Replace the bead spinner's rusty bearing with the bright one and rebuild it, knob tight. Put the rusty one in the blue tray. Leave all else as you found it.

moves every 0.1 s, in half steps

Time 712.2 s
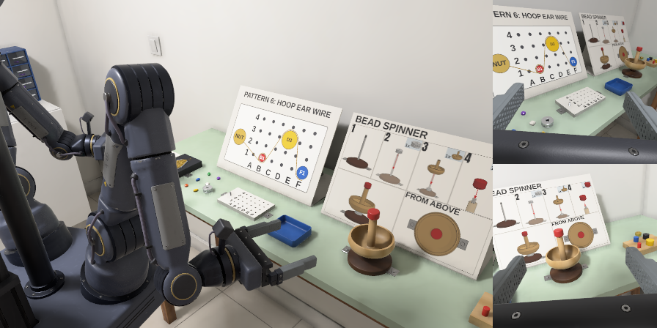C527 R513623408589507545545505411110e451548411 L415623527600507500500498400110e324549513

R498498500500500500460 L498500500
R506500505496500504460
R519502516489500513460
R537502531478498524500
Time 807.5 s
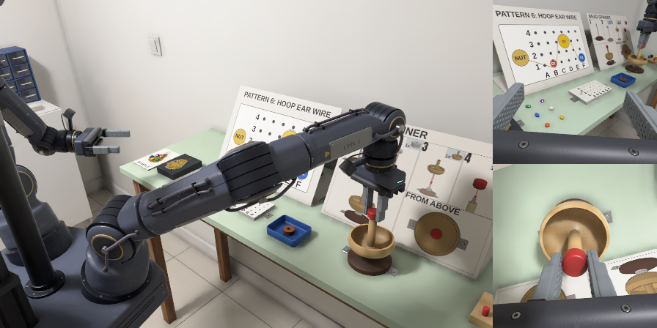C527 R562640447500600500445500583026e493584408 L398623537600507500500498400110e318548510

R496498500500618502500e497494508
R496498500500620500500
R496498500500616500500
R496498500502620502500e497490508
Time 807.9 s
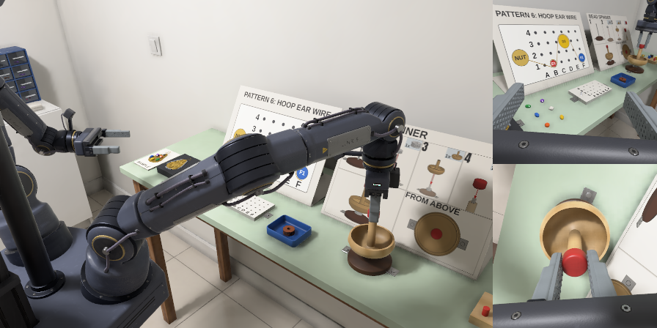C527 R562640447500600500530500596026e492581410 L398623537600507500500498400110e317548510

R496498500502618500500
R496498500500618500500e497490508
R496498500500618500500
R496498500500620500500
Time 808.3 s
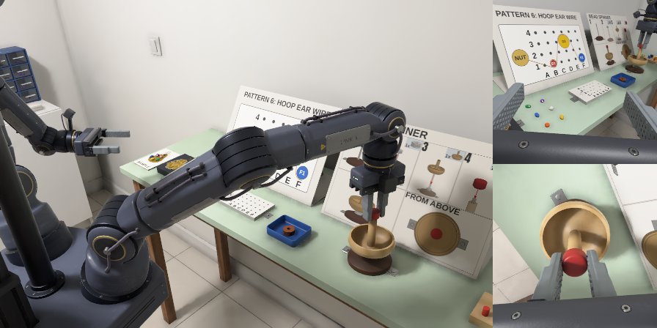C527 R561640447500600500596500527026e491579412 L398623537600507500500498400110e318548510

R496498502500618500500e497492510
R496498502500620500500
R498498502500618500500
R498498502500610500500
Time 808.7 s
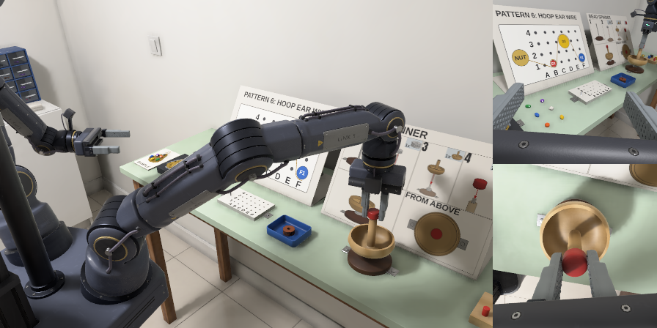C527 R561640447500600500582500443026e490577414 L398623537600507500500498400110e317548510

R498498500502570500500e498496504
R498496500502526500500
hold
hold
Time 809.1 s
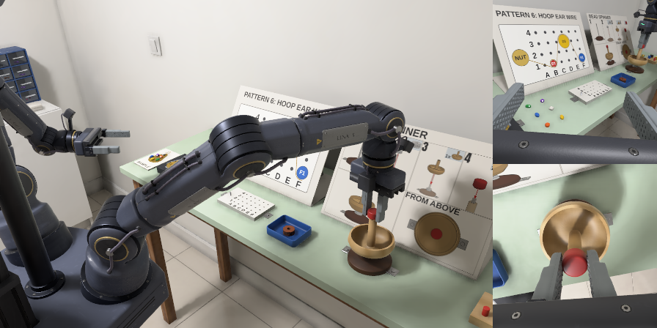C527 R561640447500600500560500420026e490576415 L398623537600507500500498400110e317549510

R498496502500500500510
R498496502500498500509
R498496502502498500500
R498498498
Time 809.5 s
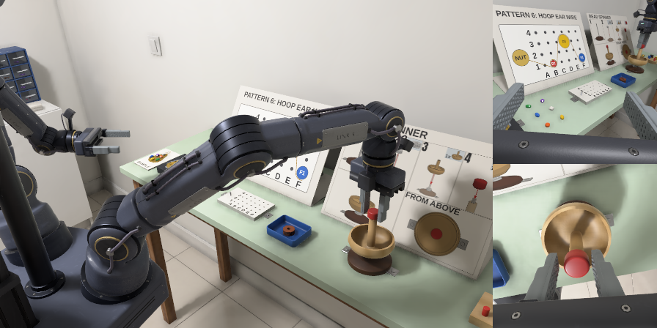C527 R561640447500600500560500420036e490576415 L398623537600507500500498400110e317548510

R498498496500492500500
R498498498500450500500
R498498498500406500500e505512490
R498498498500384500500
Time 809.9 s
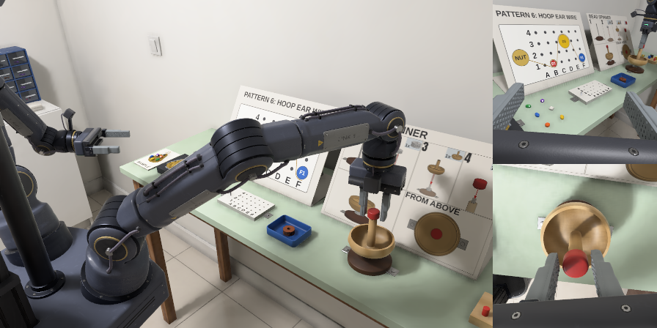C527 R561640447500600500589500455035e490577414 L398623537600507500500498400110e317549509

R498498498500382500500
R498498500500380500500e505512488
R498498500502380500500
R498498498502378500500
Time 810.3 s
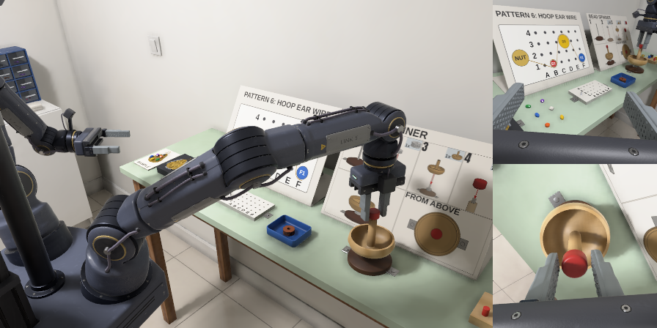C527 R561640447499600501591500541035e492579412 L398623537600507500500498400110e317548510

R498498498500382498500e505512488
R496498500500380498500
R496498500500380500500
R498496500500382500500e505514494
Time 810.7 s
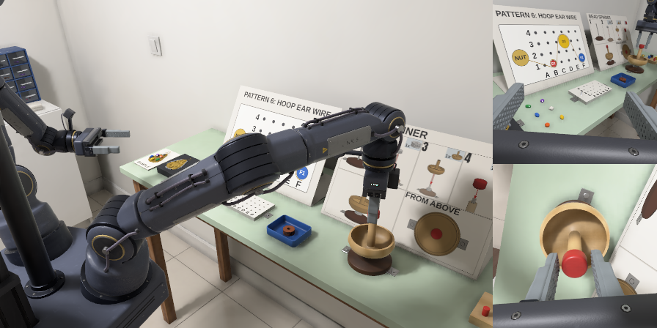C527 R561640447500600500536500593035e492581409 L398623537600507500500498400110e318548510

R498496500500380500500
R498498498500380500500
R498498498500380498500e505516490
R498498498500382498500
